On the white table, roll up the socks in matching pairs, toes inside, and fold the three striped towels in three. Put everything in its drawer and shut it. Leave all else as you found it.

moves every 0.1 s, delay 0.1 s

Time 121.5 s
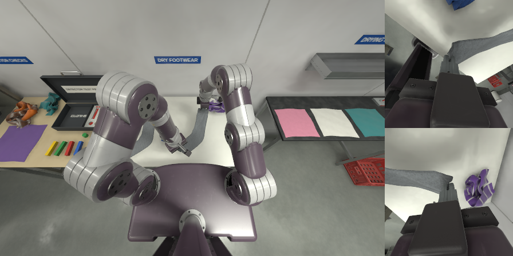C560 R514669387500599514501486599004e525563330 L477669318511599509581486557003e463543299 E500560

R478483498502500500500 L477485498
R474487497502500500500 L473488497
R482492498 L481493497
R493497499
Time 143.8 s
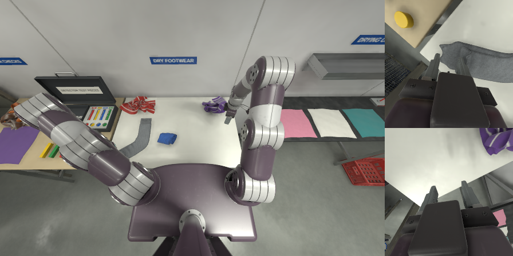C560 R553671368500600500535500594060e549557327 L369699315486599502580511559043e391575305 E500560

L499507496506500494500e499512481
Re500500500 L501510496500500491500e484510499
Re500501500 L502512498497500489500e475510509
L502513498496500489500
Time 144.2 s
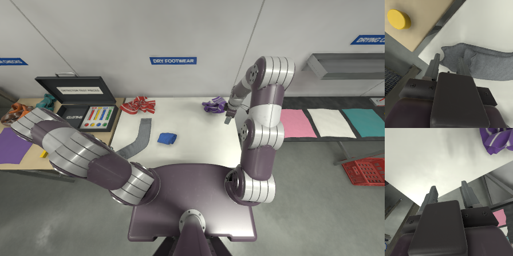C560 R552672368500600500535500594060e548558328 L368703315496600507581499558043e384580302 E500560

L501508498497500492500
L501503498
hold
hold
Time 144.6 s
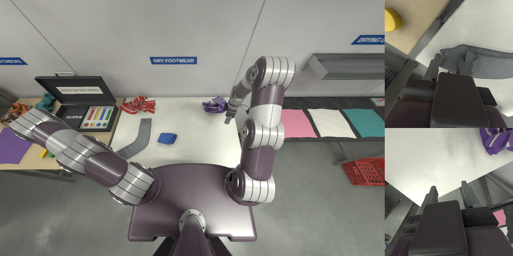C560 R553671368500600500535500594060e548557327 L368706314505600504581494559043e382582303 E500560

L502502500501500499493
L504502501501500498490
L505502501501500498490
L505502502501500498490
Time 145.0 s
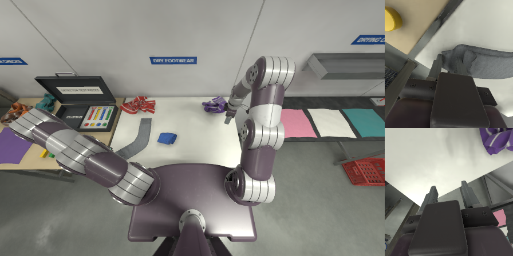C560 R553671368500600500535500594060e548557328 L368705315506600505581493559034e383582303 E500560

L506502502501501498490
L505501503502501498490
L506501503502500497500
L505501503502500498493
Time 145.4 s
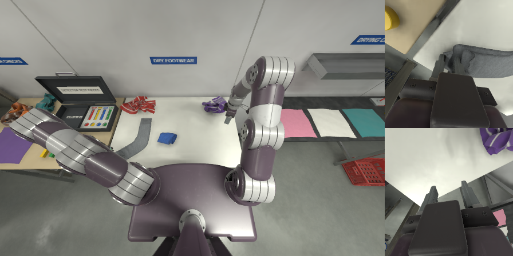C560 R553671368500600500535500594060e549557328 L370706315508600506581490558015e383582303 E500560

L504501503501500498500
L504500502501500498495
L504500501
L503500501501500499500
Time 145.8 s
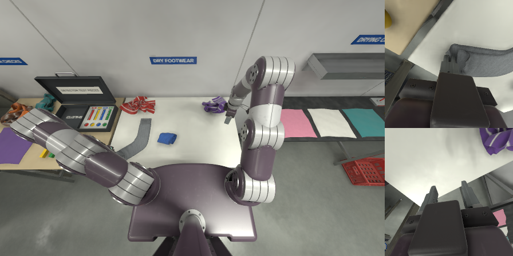C560 R553671368500600500535500594060e548557327 L371705316510599507580487559004e383582303 E500560

hold
hold
hold
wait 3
L501497499497501505500
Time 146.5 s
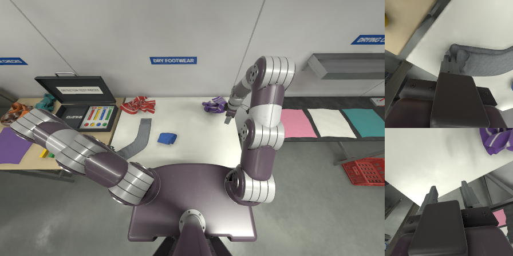C560 R553671368500600500535500594060e549557327 L372705317511599508580486558004e383582303 E500560

L501494498493501509500
L501493499493500510500
L501494500494500509500
Re501500500 L501494500495500508500e508494513
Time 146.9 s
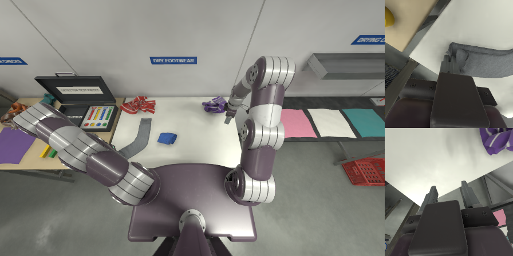C560 R553671368500600500535500594060e549557327 L372704316501600500581500558004e387579308 E500560

L501494499495500508500
L501495500494499509500
L500495501493499510500e518500513
Re500501501 L501494500492500511500e519501514
